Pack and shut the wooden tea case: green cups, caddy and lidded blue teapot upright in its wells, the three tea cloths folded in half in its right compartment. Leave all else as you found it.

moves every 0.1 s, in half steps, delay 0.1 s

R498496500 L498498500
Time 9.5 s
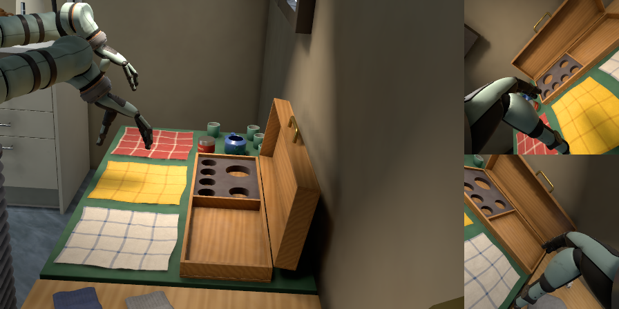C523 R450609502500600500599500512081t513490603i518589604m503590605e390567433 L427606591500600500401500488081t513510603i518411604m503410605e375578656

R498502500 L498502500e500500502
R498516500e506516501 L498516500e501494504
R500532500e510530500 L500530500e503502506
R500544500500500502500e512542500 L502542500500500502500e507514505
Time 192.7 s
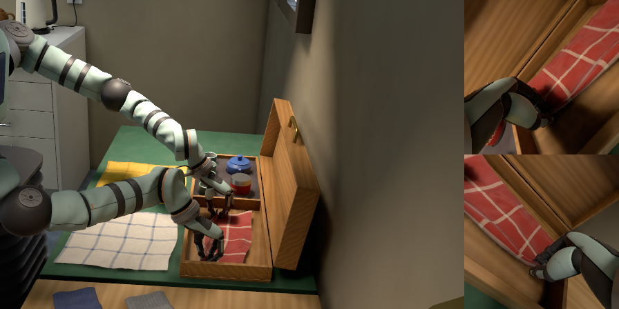C523 R498671492499600500600501491000t513531606i518543606m503544605e417621447 L502672543499600500400499509005t513470605i518452606m504452605e426613595

Rt500503499i499497499m500495500 Lt500495500i500506500m500505500
R496504501t500511497i499493498m500498499 Lt500494500i500507499m500505500
Rt502521492i498487495m501495497 L498500502t500493500i500508498m500505500
Rt503531486i497481491m501492495 Lt500495499
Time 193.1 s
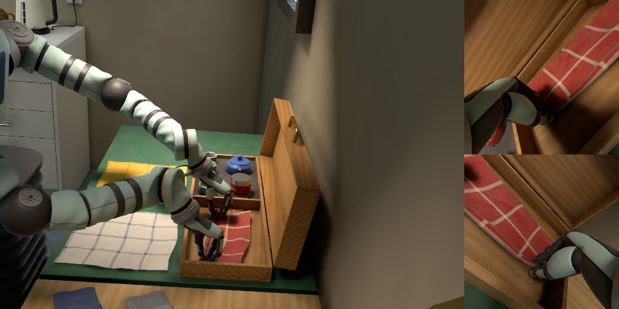C523 R498671492499600499600501491000t513531606i519542606m503542605e417621447 L502671543499600500400499509002t513470606i518456606m504455606e426613595

R498502500t504534484i496480490m501491495 Lt501484494i499510496m500505497
Lt503471489i497517492m500510495
Lt504463484i496521489m501513494
hold
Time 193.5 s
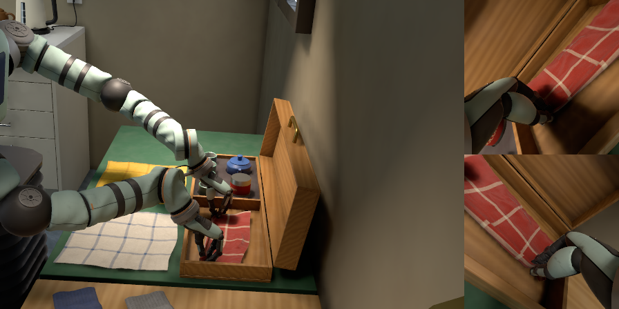C523 R498672492498600500600502491000t512533606i519542605m506542605e417621447 L502672543498600500400498509000t513469606i519457606m502459605e426613595

L498498502m502509495
L498500502
hold
Lm501510495
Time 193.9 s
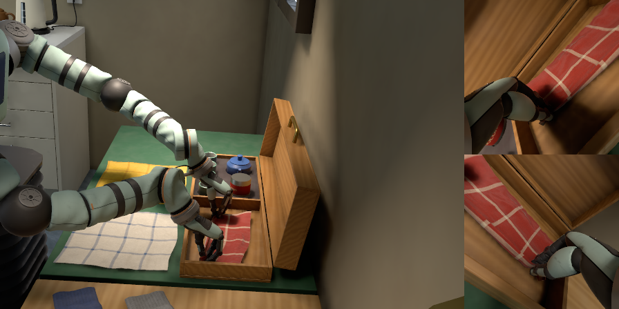C523 R498672492498600500600501491000t512533606i519542605m506542605e417621447 L502671543498600500400498509000t513468606i519457606m504459605e426613595

hold
hold
hold
hold
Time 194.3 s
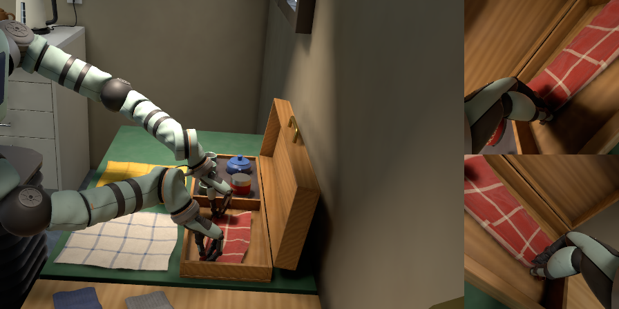C523 R498672492498600500600501491000t512533606i519542605m506542605e417621447 L502671543498600500400498509000t513468606i519457606m504459606e426613595

hold
hold
hold
hold
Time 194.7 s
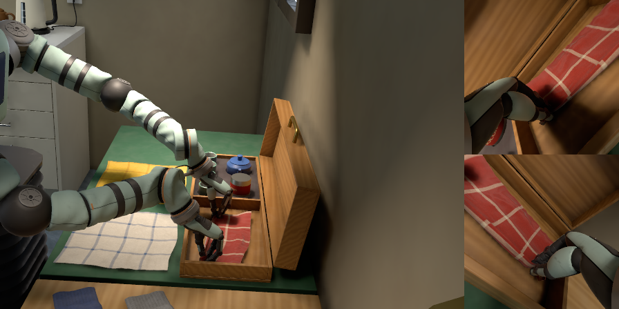C523 R498672492498600500600501491000t512533606i519542605m506542605e417621447 L502671543498600500400498509000t513468606i519457606m504459606e426613595

hold
hold
hold
hold
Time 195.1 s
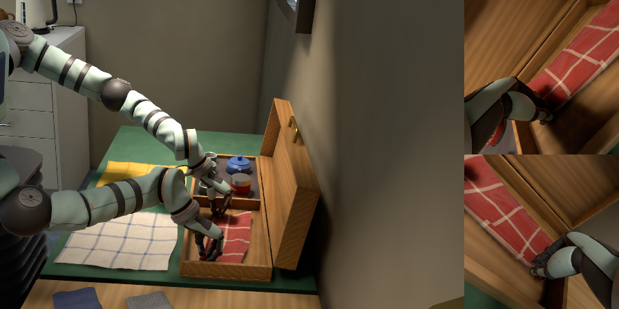C523 R498672492498600500600501491000t512533606i519542605m506542605e417621447 L502671543498600500400498509000t513468606i519457606m504459606e426613595

R498500502 L498498502
R500494502 L500492502
R504484501 L503482504500500498500
R507472503502498498500 L505472503499500496500
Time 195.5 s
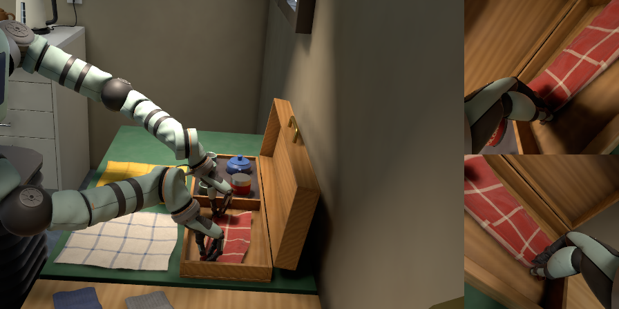C523 R499670492498600500600502491000t512533606i519542605m507542605e417621448 L503670543499600500400499509000t513468606i519457606m504459606e426612596

R507464503501498496500 L505466503499498496500
R509460503499498496500 L505464503
R512460502499498496500 L507462503499498496500
R516464501499498496500 L511464504499498496500
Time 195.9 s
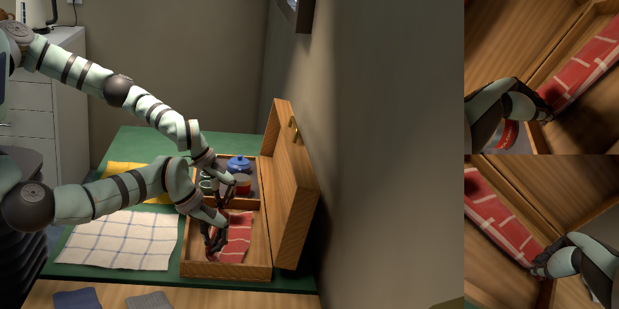C523 R501663493501600500600499493000t512533606i519542605m507542605e419618447 L505663543502600500400502507000t513468606i519457606m504459606e427609597

R518464501499498496500 L515466504499498496500
R521464503501498494500 L514466502499498494500
R520466501501498494500 L514466502499498494500
R520466501499496494500 L514466502499496494500
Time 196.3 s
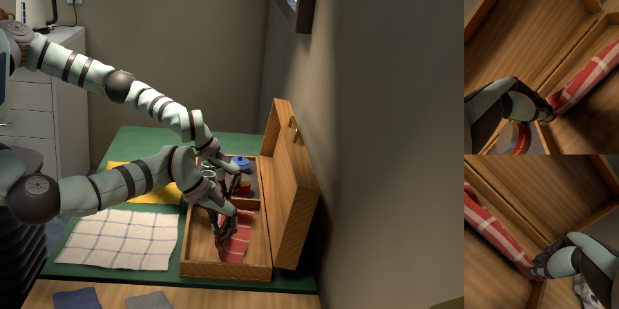C523 R507656493505600500600495494000t512533606i519542605m507542605e421615448 L509656544505600499400505506000t513468606i519457606m504459606e429606597

R518466501499496494500 L514466500501496494500
R520466501499498494500 L516466501501498494500
R520468501499498494500 L516466501499498494500
R520466501499498494500 L514466502499498494500
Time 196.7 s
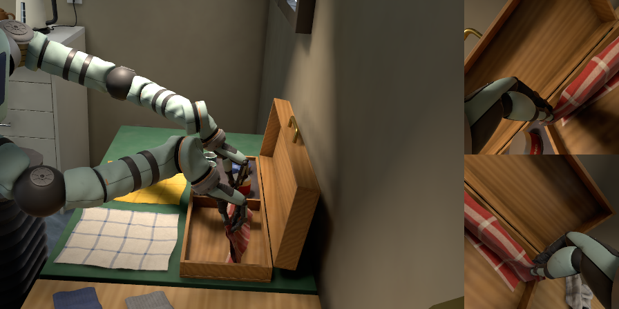C523 R512649493509600500600491497000t512533606i519542605m507542605e424611450 L513649544509600499401509503000t513468606i519457606m504459606e430603595

R520466501499498494500 L514468502501498494500
R520468501501496494500 L516468501501496494500
R522470500501496494500 L518468501499496494500
R524470500499498494500 L520470501499498494500
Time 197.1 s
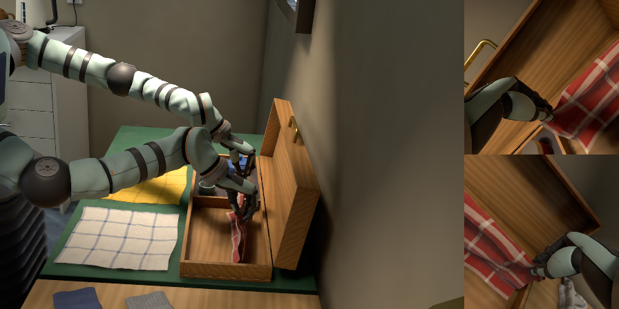C523 R518643493513599500599487499000t512533606i519542605m507542605e426608452 L518642544514599500401514501000t513468606i519457606m504459606e431599592

R527472502499498492500 L523472502501498492500
R527476502501498492500 L523474502501498492500
R524478500501498492500 L520478501499498494500
R522482500499498494500 L516482501499498494500
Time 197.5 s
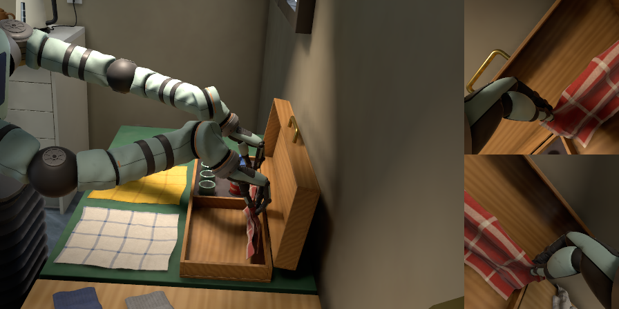C523 R524638493518598501598482501000t512533606i519542605m507542605e428604456 L524637544518598500402518499000t513468606i519457606m504460606e431596587

R514486502499500496500 L511486502
R506490501499500496500 L505490503499500496500
hold
L496496503
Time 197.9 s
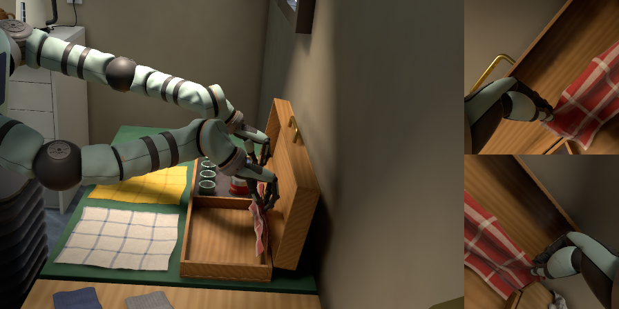C523 R527636493521598500598479501000t512533606i519542605m507542605e429603458 L527636544521598500402521499000t513468606i519457606m504460606e432595585

hold
hold
hold
hold
